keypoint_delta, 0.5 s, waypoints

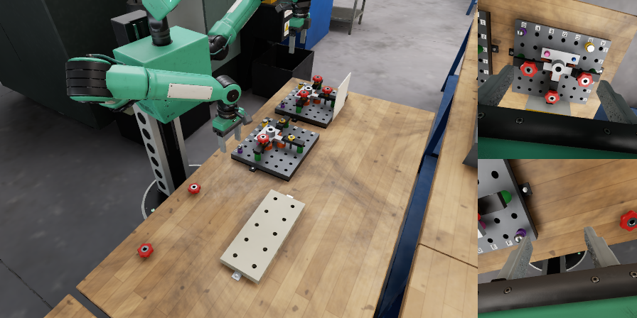R -55 675 822, 0 100 0, -62 1 -79, 69. L 231 538 1306, -1 100 0, 51 1 86, 110. Base. Camera 824, -3 67 74, 100 4 0

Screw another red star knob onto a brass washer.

R445509463438500523561500477 L500500500 B500500500
